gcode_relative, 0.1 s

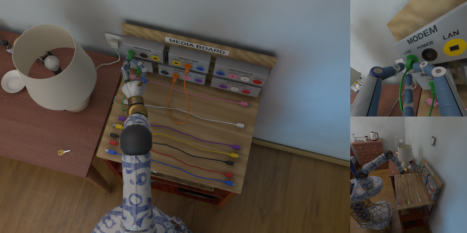R 743 154 944, 96 29 0, 15 -48 -87, 22, tips 0 -19 147, 17 10 146, -17 9 147. Base. Camera 92 -105 2248, 33 4 -94, 12 -99 0

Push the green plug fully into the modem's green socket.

G91 G1 X0.0 Y0.0 Z0.0 A0.0 B0.0 C0.0 S13.8
M100 (thumb) 0.0 1.2 0.0
